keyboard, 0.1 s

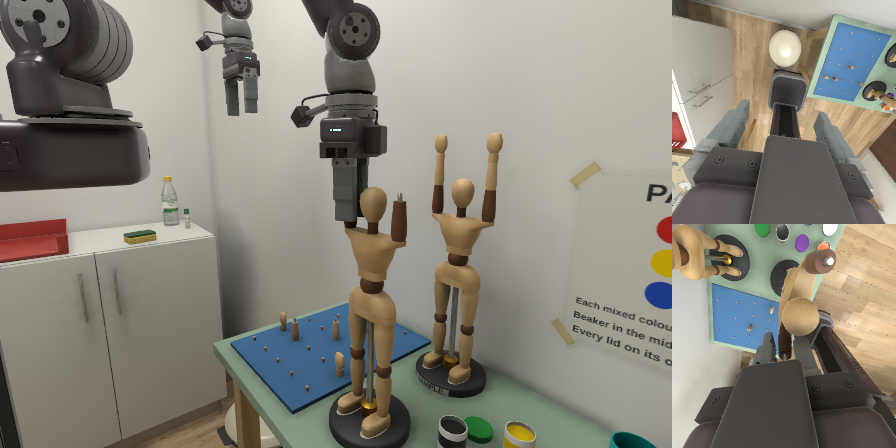R 21 87 499, 0 100 0, -43 0 -90, 28. L -228 -90 910, 0 100 0, 61 0 -79, 94. Base. Camera 400, 0 21 98, 100 0 0

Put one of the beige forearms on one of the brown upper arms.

R> a7 r17 w4
